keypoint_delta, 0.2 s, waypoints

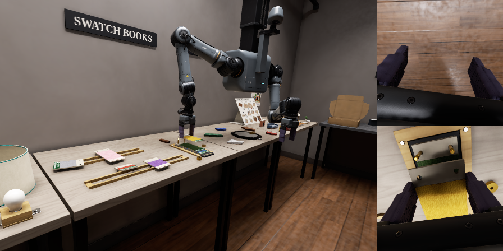R 6 305 1198, 0 100 0, 70 0 71, 75. L 595 280 1154, 0 100 0, 84 0 55, 94. Base. Camera 382, 1 20 98, 100 -6 0

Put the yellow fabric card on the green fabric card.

R487503509509501510494499493 L500500500 B500500500
